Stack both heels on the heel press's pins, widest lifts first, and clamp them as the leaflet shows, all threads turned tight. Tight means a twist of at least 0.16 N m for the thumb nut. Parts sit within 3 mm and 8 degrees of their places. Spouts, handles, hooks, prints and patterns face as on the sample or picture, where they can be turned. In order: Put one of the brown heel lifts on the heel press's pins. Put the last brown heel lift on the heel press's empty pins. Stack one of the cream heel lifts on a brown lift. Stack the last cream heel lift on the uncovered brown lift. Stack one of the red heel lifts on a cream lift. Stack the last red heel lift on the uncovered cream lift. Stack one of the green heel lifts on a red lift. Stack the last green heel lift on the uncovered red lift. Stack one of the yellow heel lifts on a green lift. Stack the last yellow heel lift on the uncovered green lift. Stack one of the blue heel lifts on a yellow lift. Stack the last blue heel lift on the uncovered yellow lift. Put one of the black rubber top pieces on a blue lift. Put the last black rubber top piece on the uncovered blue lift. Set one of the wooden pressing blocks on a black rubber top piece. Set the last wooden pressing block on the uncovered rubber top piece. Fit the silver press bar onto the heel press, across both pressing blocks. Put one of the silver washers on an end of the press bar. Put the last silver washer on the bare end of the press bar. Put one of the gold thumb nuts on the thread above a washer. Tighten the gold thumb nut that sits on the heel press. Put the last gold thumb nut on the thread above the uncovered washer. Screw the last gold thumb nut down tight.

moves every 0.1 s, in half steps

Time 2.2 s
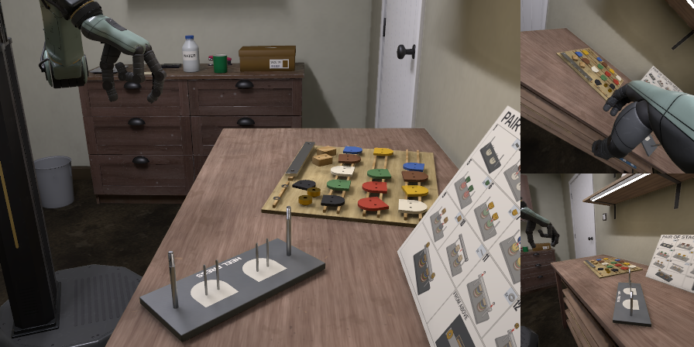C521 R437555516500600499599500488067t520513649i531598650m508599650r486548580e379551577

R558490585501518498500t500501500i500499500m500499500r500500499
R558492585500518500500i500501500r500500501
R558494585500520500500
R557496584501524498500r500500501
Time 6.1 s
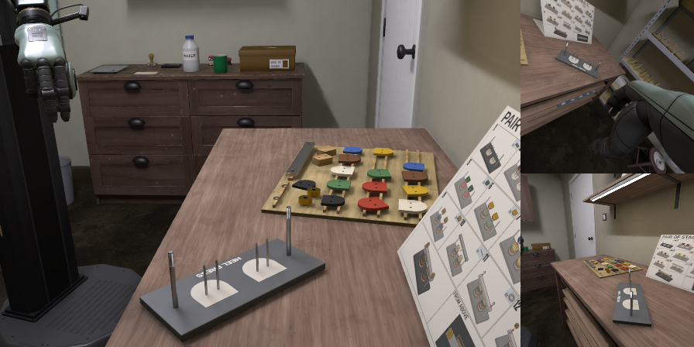C521 R399558492500600500532500405064t520514649i530598650m508598650r486548580e367559579

R500500500 B500500431
B500500432
B500500432
B500500433
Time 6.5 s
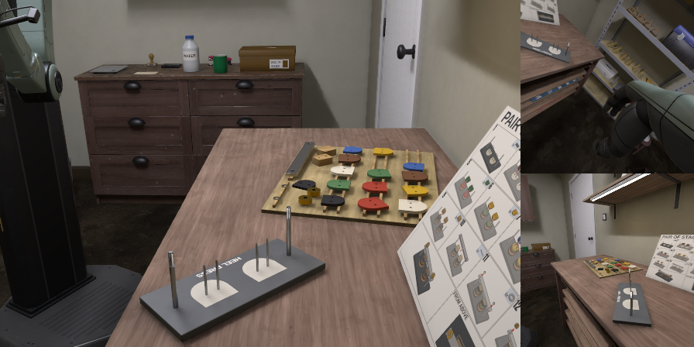C521 R371558482500600500511500401064t520514649i530598650m508598650r486548580e358559574

B500500435
B500500437
B500500439
B500500441
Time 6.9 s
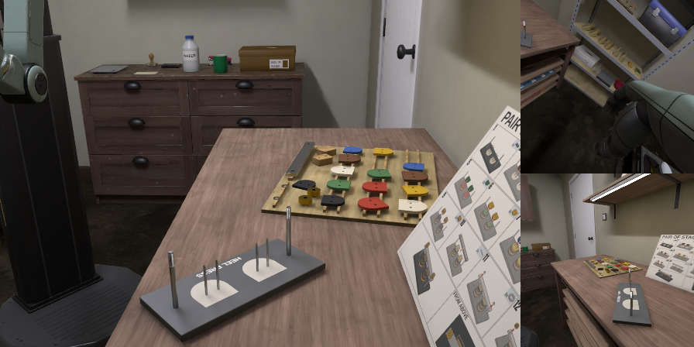C521 R343558479500600500491500400064t520514649i530598650m508598650r486548580e349559572

B500500444
B500500447
B500500451
B500500455
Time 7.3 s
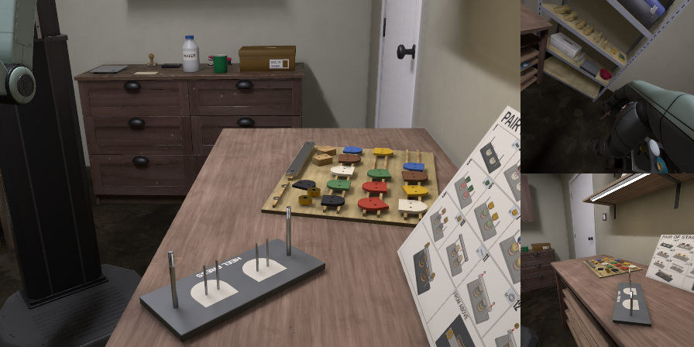C521 R320558480500600500475500403064t520514649i530598650m508598650r486548580e342559571

B500500458
R503500500 B500500462
B500500467
B500500472
